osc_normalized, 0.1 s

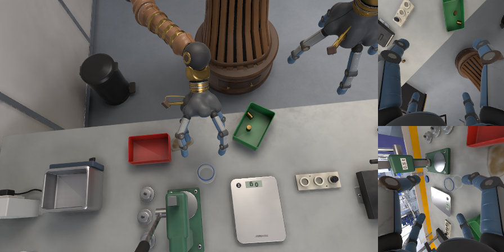R 935 -277 171, 77 -3 -64, -42 73 -54, 141, tips 0 -80 179, 80 0 179, 0 80 179, -80 0 179. L 759 110 346, 0 0 -100, 0 -100 0, 195, tips 0 110 179, 110 0 179, 0 -110 179, -110 0 179. Camera 1168 -257 1018, -33 -7 -94, 7 99 -10

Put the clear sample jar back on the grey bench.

done
